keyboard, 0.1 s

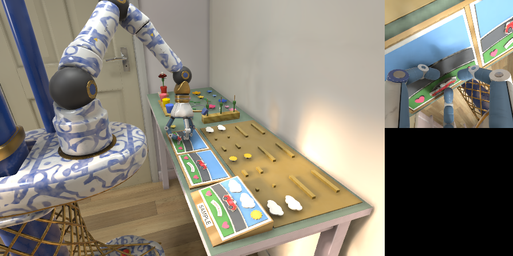R -54 453 819, -3 95 -32, -62 -27 -74, 36, tips 0 -26 132, 22 13 132, -23 13 132. Base. Camera 470, -1 44 90, 100 3 0

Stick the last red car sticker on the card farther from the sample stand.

> f2
